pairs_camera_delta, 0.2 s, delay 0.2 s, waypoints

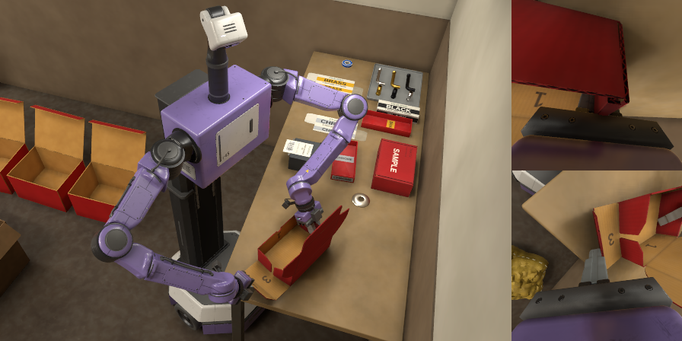R -18 384 1524, 39 23 89, 57 -82 -3, 0. L 225 234 1709, 36 84 41, 68 -54 50, 13. Base. Camera 1440, 2 -67 -74

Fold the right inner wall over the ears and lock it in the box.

R: position x=+25 y=-18 z=+19 rotation rx=-0.1 ry=+0.0 rz=+0.0 grip=+4 | L: position x=+1 y=+6 z=+5 rotation rx=-1.1 ry=+0.0 rz=-2.2 grip=-9 | base forward=+0 left=+0 turn_left=+0.0
